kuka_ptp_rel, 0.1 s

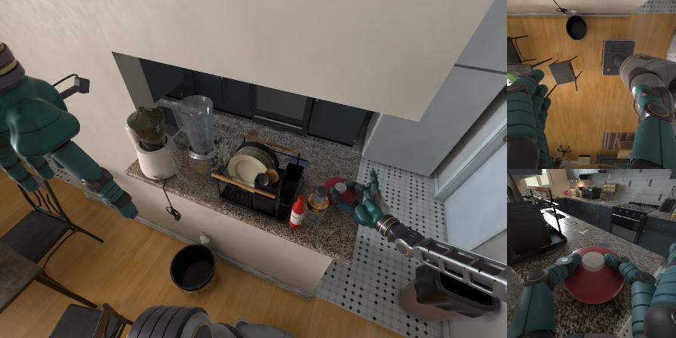R joints 47 68 37 102 -93 -26 92, 831 -60 54, 62 74 -24, 76 -64 -1, 51, tips 0 -39 233, 37 164 207, 0 40 235, -37 164 207. L joints 17 -36 -6 110 -22 97 64, 178 482 552, 0 0 -100, 0 -100 0, 202, tips 0 120 232, 37 -117 234, 0 -117 234, -37 -117 234. Torso joints 396. Camera 45 32 951, 61 27 -75, 41 -91 0

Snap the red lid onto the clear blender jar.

R: PTP_REL {A1 0.03, A2 0.00, A3 0.05, A4 0.09, A5 0.12, A6 0.04, A7 -0.16}
R: GRIP(30.5)
R: SET_thumb({thumb_x 0.0, thumb_y 7.1, thumb_z -3.0})
R: SET_index({index_x 0.0, index_y -2.1, index_z 1.1})
R: SET_middle({middle_x 0.0, middle_y -9.9, middle_z -4.5})
R: SET_ring({ring_x 0.0, ring_y -2.1, ring_z 1.1})
